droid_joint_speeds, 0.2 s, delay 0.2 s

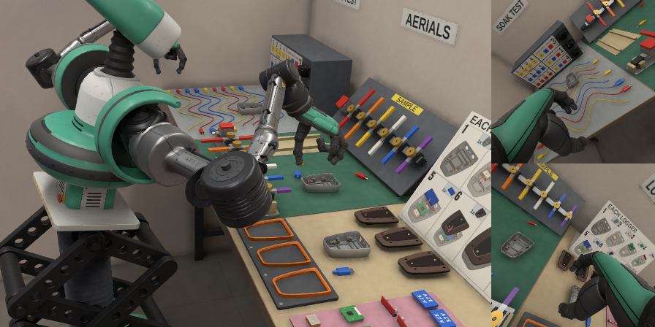R joints 120 86 -82 136 75 -90 62, 437 -294 172, -1 0 -100, 97 -26 -1, 62, tips 15 8 124, 24 85 125, 6 86 125, -10 41 66, -21 39 60. L joints 132 111 -90 109 98 -82 -13, 397 503 174, 0 0 -100, -97 23 0, 52, tips 15 -13 124, 24 -80 125, 7 -81 125, -10 -40 66, -22 -39 60. Torso joints 163. Base. Camera -245 -1181 670, 45 79 -42, 88 -48 4

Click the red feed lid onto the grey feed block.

[0.00, 0.01, 0.00, 0.00, 0.00, 0.00, 0.00, 0.36, 0.000, 0.000, 0.000, 0.000, 0.000, 0.000, 0.000, 0.000, 0.000, 0.000, 0.000, 0.000, 0.000, 0.000, 0.000, 0.00, 0.00, 0.00, 0.00, 0.00, 0.00, 0.00, 0.45, 0.000, 0.000, 0.000, 0.000, 0.000, 0.000, 0.000, 0.000, 0.000, 0.000, 0.000, 0.000, 0.000, 0.000, 0.000, 0.000, 0.000, 0.000, 0.00]
